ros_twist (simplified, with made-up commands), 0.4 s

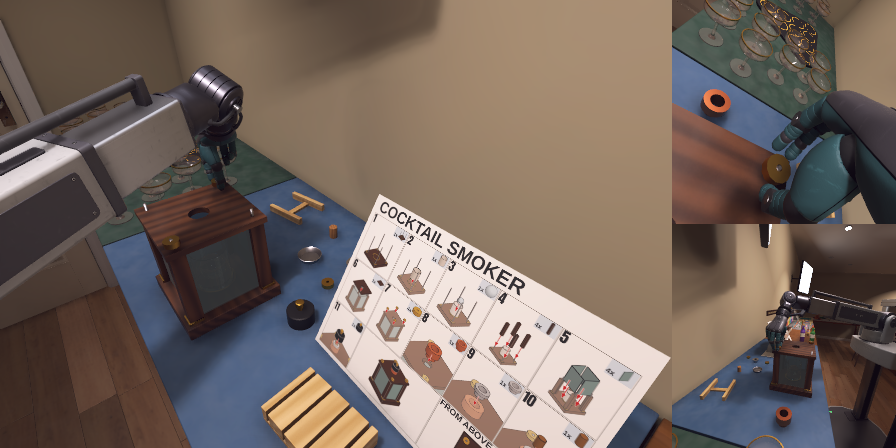R 672 214 1079, 1 -2 -100, 43 90 -1, 34, tips 15 23 122, 24 72 123, 6 72 122, -9 31 76, -18 31 68. Base. Camera 251 -439 1457, 65 52 -56, 61 -79 -2

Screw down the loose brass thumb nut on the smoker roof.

twist: {linear: {x: 0.001, y: 0.001, z: 0.000}, angular: {x: 0.00, y: -0.01, z: 0.33}}
gripper: {position: 0.034}
thumb: {thumb_x: 0.000, thumb_y: 0.002, thumb_z: 0.000}
index: {index_x: 0.000, index_y: 0.000, index_z: 0.000}
middle: {middle_x: 0.000, middle_y: 0.000, middle_z: 0.000}
ring: {ring_x: 0.000, ring_y: 0.001, ring_z: 0.002}
little: {little_x: -0.001, little_y: 0.002, little_z: 0.005}
cmd_vel: {linear: {x: 0.000, y: 0.000}, angular: {z: 0.000}}
